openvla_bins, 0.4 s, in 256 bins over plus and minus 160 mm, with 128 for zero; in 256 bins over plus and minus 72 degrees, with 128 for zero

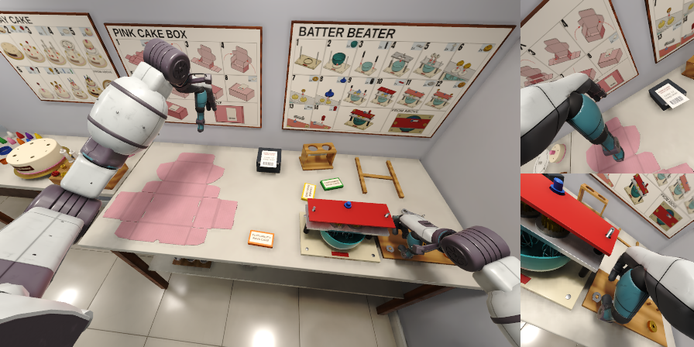R 479 236 702, 1 68 73, 11 -73 68, 21, tips 24 30 133, 25 87 135, 8 54 93. L -199 -212 748, 0 68 73, -12 72 -68, 119, tips 21 13 152, 30 -130 154, 6 -130 154. Base. Camera 749, 0 -68 -73

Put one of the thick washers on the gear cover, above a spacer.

128 140 142 128 128 128 45 128 128 128 128 128 128 128 128 128 128 128 128 128 128 128 255 128 128 128 128 128 128 128 128 128 128 128 128
